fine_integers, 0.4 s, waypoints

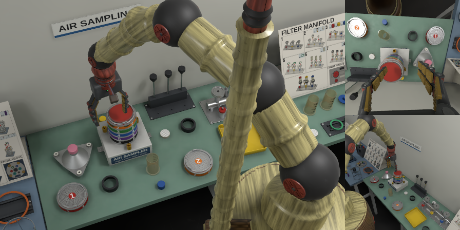R 501 510 239, 0 1 -100, -42 91 1, 94. Base. Camera -508 321 1500, 62 -1 -78, -2 -100 1
50062,50998,23947,-6794,30652,171,9371,0,0,0

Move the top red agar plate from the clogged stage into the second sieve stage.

54472,47895,23821,-6773,30628,76,9372,28,21,1
